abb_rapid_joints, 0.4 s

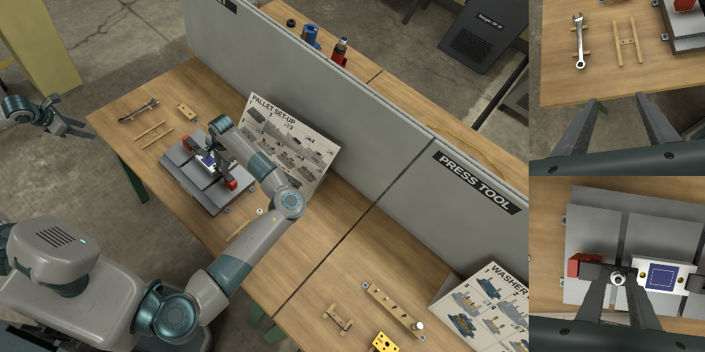R joints 89 26 -83 91 -90 96 -90, 642 -102 116, 0 0 -100, 41 91 0, 28. L joints 60 81 -45 123 -94 74 16, 553 416 181, 48 -22 -85, -42 -91 0, 60. Torso joints 682. Base. Camera 25 -387 1239, 50 9 -86, 34 -93 10
T_ROB_R: MoveAbsJ [89.5,25.7,-83.0,91.4,-90.5,96.5,-89.8], vmax, fine, tool0;
T_ROB_R: g_MoveTo 28.2;
T_ROB_L: MoveAbsJ [60.0,81.4,-45.4,123.1,-94.2,73.8,16.0], vmax, fine, tool0;
T_ROB_L: g_MoveTo 59.8;
Set_torso [682.0];
Set_base [0.0,0.0,0.0];

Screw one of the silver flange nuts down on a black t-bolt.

T_ROB_R: MoveAbsJ [89.3,25.8,-82.7,91.6,-90.6,96.3,-143.2], vmax, fine, tool0;
T_ROB_R: g_MoveTo 0.2;
Set_base [0.2,0.1,0.0];
